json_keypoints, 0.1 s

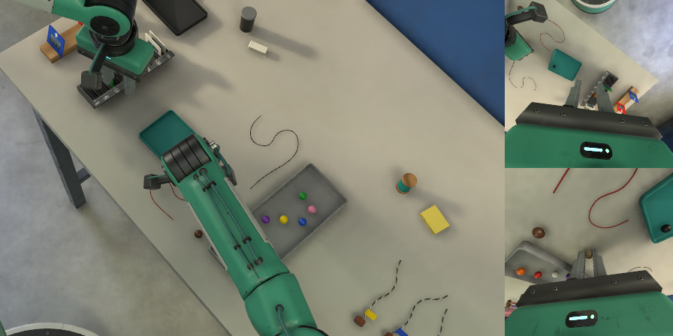R 569 170 15, 33 -10 -94, 27 96 0, 15. L 468 380 199, 0 1 -100, -56 83 1, 30. Camera 282 -144 1099, 31 28 -91, 85 -51 13
{"right": {"points": [529.4, 181.2, 127.4, 564.6, 152.6, 14.8, 574.0, 186.6, 14.7]}, "left": {"points": [468.1, 378.8, 319.4, 453.5, 400.3, 199.6, 481.6, 359.0, 199.2]}}

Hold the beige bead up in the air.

{"right": {"points": [530.2, 180.3, 125.4, 565.8, 154.2, 12.8, 573.7, 182.8, 12.6]}, "left": {"points": [468.3, 379.0, 319.3, 453.7, 400.4, 199.5, 481.8, 359.2, 199.1]}}
